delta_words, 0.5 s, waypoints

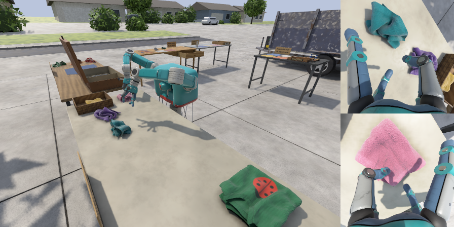R -411 565 1479, -4 100 -3, 82 5 57, 44, tips 0 -29 123, 96 0 108, 0 29 123, -92 0 112. L -306 478 1030, -40 87 -29, -71 -49 -50, 34, tips 0 24 123, 92 0 112, 0 -23 123, -92 0 112. Base. Camera 640, 0 49 87, 100 1 0

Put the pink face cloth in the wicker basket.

R right 19 down 47 away 11 tipnear 1 tipleft 1 close 1t500500500i499500500m500500500r496500496 L right 0t500500500i504500496m500500500r496500496 B500500500
